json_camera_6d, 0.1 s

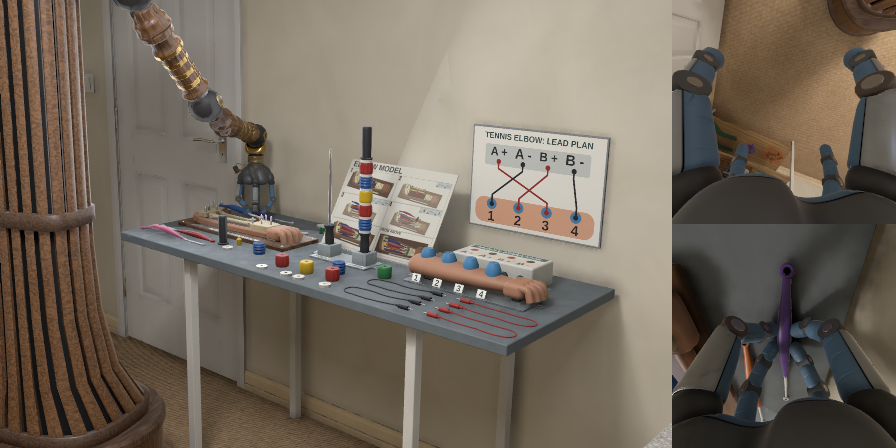R -295 -47 3115, -2 97 23, 100 0 6, 27, tips 0 -24 178, 24 2 179, 1 23 178, -22 -1 178. L -1142 -238 3099, 8 95 29, 47 22 -85, 195, tips 0 110 179, 110 0 179, 0 -110 179, -110 0 179. Base. Camera 706, 1 -97 -23
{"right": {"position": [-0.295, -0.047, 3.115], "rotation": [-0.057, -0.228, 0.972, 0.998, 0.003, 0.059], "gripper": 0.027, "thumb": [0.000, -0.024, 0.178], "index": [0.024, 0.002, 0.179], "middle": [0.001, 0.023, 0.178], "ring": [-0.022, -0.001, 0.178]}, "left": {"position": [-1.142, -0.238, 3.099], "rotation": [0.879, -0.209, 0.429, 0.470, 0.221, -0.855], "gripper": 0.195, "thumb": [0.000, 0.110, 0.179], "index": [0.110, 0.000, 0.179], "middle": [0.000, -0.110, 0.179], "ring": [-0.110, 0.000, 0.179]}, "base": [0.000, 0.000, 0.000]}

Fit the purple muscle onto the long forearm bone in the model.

{"right": {"position": [-0.295, -0.058, 3.112], "rotation": [-0.057, -0.227, 0.972, 0.998, 0.003, 0.059], "gripper": 0.012, "thumb": [0.000, -0.017, 0.175], "index": [0.011, 0.000, 0.173], "middle": [0.000, 0.014, 0.174], "ring": [-0.011, 0.000, 0.173]}, "left": {"position": [-1.142, -0.238, 3.099], "rotation": [0.879, -0.208, 0.429, 0.470, 0.222, -0.854], "gripper": 0.195, "thumb": [0.000, 0.110, 0.179], "index": [0.110, 0.000, 0.179], "middle": [0.000, -0.110, 0.179], "ring": [-0.110, 0.000, 0.179]}, "base": [0.000, 0.000, 0.000]}
